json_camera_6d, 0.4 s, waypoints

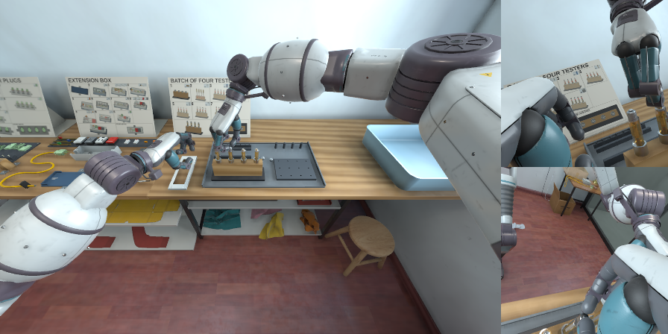R -81 -70 618, 2 71 71, -69 52 -50, 0, tips 24 42 133, 27 69 136, 9 56 79. L -217 -44 622, 40 25 88, -7 97 -24, 10, tips 24 -36 133, 26 -80 135, 9 -54 93. Base. Head 0 45. Camera 543, 0 -71 -71
{"right": {"position": [-0.081, -0.070, 0.618], "rotation": [0.722, 0.477, -0.501, -0.691, 0.522, -0.500], "gripper": 0.000, "thumb": [0.024, 0.042, 0.133], "index": [0.027, 0.069, 0.136], "middle": [0.009, 0.056, 0.079]}, "left": {"position": [-0.217, -0.044, 0.622], "rotation": [0.916, -0.032, -0.400, -0.070, 0.968, -0.240], "gripper": 0.010, "thumb": [0.024, -0.036, 0.133], "index": [0.026, -0.080, 0.135], "middle": [0.009, -0.054, 0.093]}, "base": [0.000, 0.000, 0.000], "head": [0.000, 0.786]}

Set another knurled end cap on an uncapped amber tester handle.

{"right": {"position": [-0.080, -0.072, 0.619], "rotation": [-0.031, 0.707, -0.707, -1.000, -0.023, 0.022], "gripper": 0.000, "thumb": [0.025, 0.050, 0.130], "index": [0.028, 0.062, 0.132], "middle": [0.009, 0.056, 0.078]}, "left": {"position": [-0.217, -0.044, 0.622], "rotation": [0.917, -0.032, -0.398, -0.070, 0.968, -0.240], "gripper": 0.011, "thumb": [0.024, -0.036, 0.133], "index": [0.026, -0.080, 0.135], "middle": [0.009, -0.054, 0.093]}, "base": [0.000, 0.000, 0.000], "head": [0.000, 0.786]}
